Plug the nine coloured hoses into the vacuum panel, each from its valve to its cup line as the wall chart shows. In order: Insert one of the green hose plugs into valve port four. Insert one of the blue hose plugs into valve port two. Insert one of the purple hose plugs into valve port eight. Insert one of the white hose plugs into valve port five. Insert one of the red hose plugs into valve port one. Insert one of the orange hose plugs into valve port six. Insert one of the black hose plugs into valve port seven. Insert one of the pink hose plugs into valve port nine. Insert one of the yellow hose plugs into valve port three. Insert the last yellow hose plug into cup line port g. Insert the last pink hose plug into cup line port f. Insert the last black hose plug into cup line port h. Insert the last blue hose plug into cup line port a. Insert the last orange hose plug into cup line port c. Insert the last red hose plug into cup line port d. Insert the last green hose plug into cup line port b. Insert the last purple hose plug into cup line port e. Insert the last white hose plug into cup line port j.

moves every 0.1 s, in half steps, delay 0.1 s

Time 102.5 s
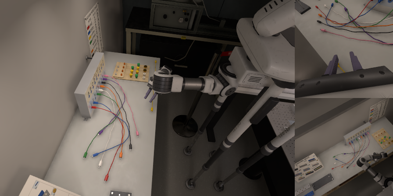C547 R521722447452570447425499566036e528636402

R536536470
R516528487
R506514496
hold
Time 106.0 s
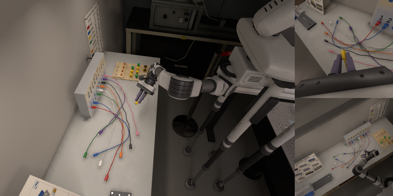C547 R499700425452571449427501569014e542619378

R420472432499534502500e560528406
R423490429500536500500e564536407
R423506455499538502500e545532438
R425516493501540503500e517526475
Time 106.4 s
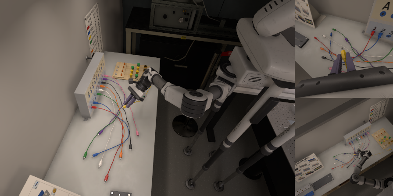C547 R480696411439571463449500586014e556625357

R437524539500540500500e491520501
R448528569500540500500e473522517
R452530586502540501500e465526527
R451534588502540501500e464528530
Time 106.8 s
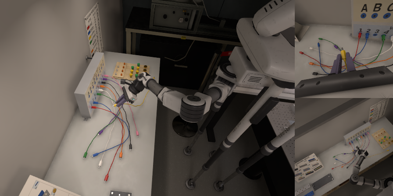C547 R469700420432570479471501596014e554628358

R446538588500540500500e462530534
R441540590500540500500e457536543
R439546590502538501500e458538543
R438552583502534501500
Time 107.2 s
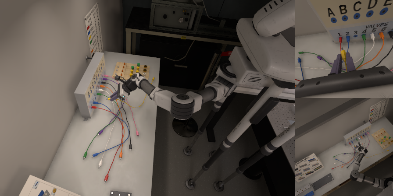C547 R457707437429570498498501600014e546634365

R439566564500524500500
R442570546500516500500
R453562526
R462542513502504501500
